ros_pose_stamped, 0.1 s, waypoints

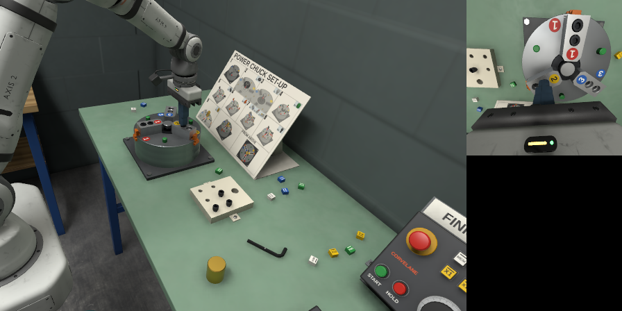R 575 156 1001, 0 1 -100, -4 100 0, 0. Base. Camera 146 -556 1474, 55 60 -58, 79 -61 12
pose: {position: {x: 0.5748, y: 0.1562, z: 1.0010}, orientation: {x: -0.022, y: 1.000, z: 0.002, w: 0.001}}
gripper: {position: 0.0000}
base: {forward: 0.0000, left: 0.0000, turn_left: 0.000}

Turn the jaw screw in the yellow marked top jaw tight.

pose: {position: {x: 0.5758, y: 0.1563, z: 0.9908}, orientation: {x: 0.048, y: 0.999, z: 0.002, w: 0.002}}
base: {forward: 0.0005, left: 0.0000, turn_left: 0.000}
